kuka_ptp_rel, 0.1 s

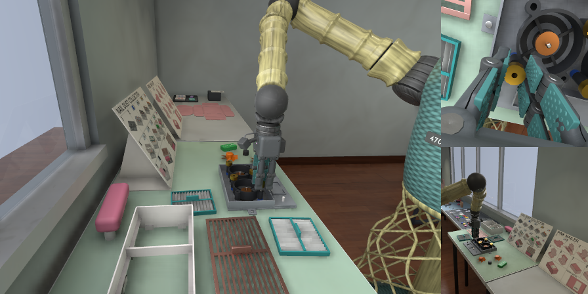R joints 124 32 43 124 -78 -54 -105, 593 -110 75, 0 0 -100, 0 -100 0, 21. Torso joints 570. Base. Camera 797 507 426, -12 -92 -36, -99 11 4

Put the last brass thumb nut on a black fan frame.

PTP_REL {A1 -0.19, A2 0.00, A3 -0.19, A4 -0.08, A5 -0.22, A6 0.20, A7 -0.02}
GRIP(17.8)
